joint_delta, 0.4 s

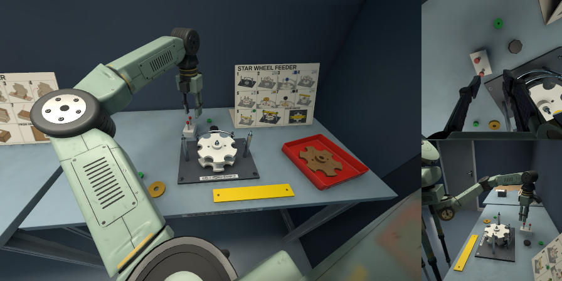R joints -24 115 83 79 66 101 -11, 740 -189 139, -1 0 -100, -75 -66 1, 44. Torso joints 608. Base. Head -25 43. Camera 231 -35 462, 66 -31 -69, -43 -90 0

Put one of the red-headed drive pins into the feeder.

R527483552436525469396500
